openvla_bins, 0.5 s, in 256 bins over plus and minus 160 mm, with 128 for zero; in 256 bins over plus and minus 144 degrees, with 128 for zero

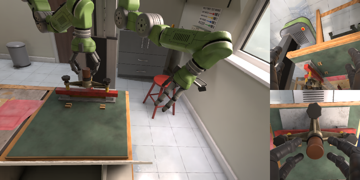R -224 -91 643, -12 82 55, 99 6 12, 50, tips 18 -33 146, 18 33 146, -18 33 146, -18 -33 146. L 122 23 583, -51 62 59, -34 49 -80, 126, tips 19 74 146, 18 -74 147, -18 -74 146, -18 74 146. Base. Camera 487, 12 -83 -55

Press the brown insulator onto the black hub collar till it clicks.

130 127 104 128 128 128 132 128 123 128 128 132 128 128 132 128 128 123 128 128 128 128 128 128 128 255 128 128 128 128 128 128 128 128 128 128 128 128 128 128 128
